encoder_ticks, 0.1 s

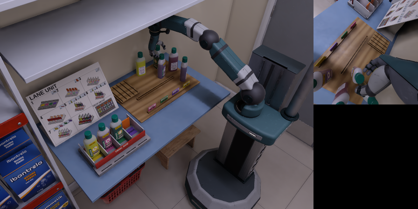R joints 84 52 45 83 -74, 97 -623 1071, -59 10 -80, 79 -13 -60, 47, tips 15 16 125, 21 78 126, 4 78 126. Torso joints 647. Base. Camera 1045 350 2022, -47 -50 -72, -73 68 1
3003,2636,2562,2992,1201,47,15,16,125,21,78,126,4,78,126,647,0,0,2048

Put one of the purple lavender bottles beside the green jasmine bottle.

3007,2636,2560,2996,1193,47,15,16,125,21,78,126,4,79,125,647,0,0,2048
